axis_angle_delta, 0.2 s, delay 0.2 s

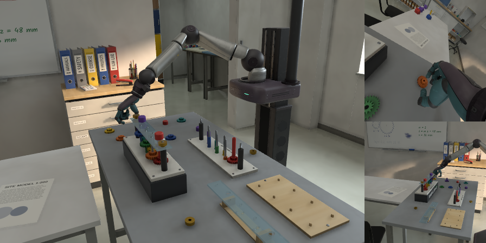R 724 -54 77, 0 10 -100, 100 -10 -1, 20, tips 16 22 106, 17 70 107, 6 44 74, -10 40 66, -22 39 59. Base. Camera 1013 1205 532, -39 -86 -34, -91 42 -4

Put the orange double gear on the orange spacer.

position: 3.2 -2.3 -2.8; rotation: 0.08 -0.07 -0.99 4.9; gripper: 2.0; thumb: 0.0 0.0 0.0; index: 0.0 0.1 0.0; middle: 0.0 0.0 0.1; ring: 0.0 0.0 0.1; little: 0.0 0.0 0.0
base: 0.0 0.0 0.0
